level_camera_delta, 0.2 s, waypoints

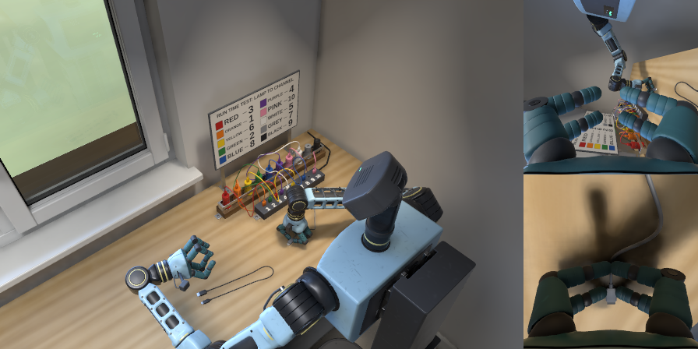R 100 1302 981, 0 100 0, 82 0 -58, 0, tips 19 -6 108, 19 7 108, -19 13 108, -19 -13 108. L -152 1039 736, 91 -1 41, 8 98 -16, 20, tips 19 18 109, 19 -18 109, -19 -18 109, -19 18 109. Base. Camera 1294, -1 70 71, 100 2 0

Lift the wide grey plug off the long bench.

R500500500t500498499i500501499m500499498r500501498 L500500500500500500501t500500500i500500500m500500500r500500500 B500500500
